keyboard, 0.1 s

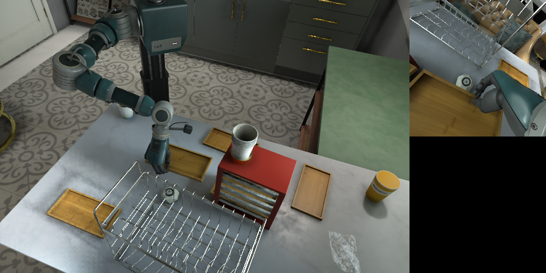R -104 842 633, 19 97 15, -40 21 -89, 1, tips 14 38 124, 21 54 124, 9 55 124, -10 41 59, -20 38 54. Base. Camera 947, 3 73 69, 100 -5 0

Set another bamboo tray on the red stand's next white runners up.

> d8 s2 e1 x1
